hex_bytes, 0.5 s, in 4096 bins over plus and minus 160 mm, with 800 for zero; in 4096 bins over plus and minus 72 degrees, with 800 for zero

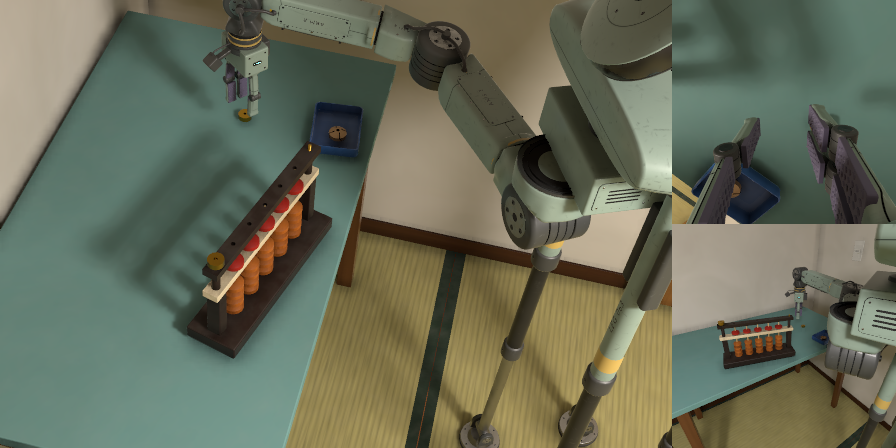R -77 1447 1574, 1 100 -1, -59 1 80, 44. Base. Camera 2300, 5 75 66, 100 -7 0

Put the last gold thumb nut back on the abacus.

634A289A77F97FE6BAA18800800800
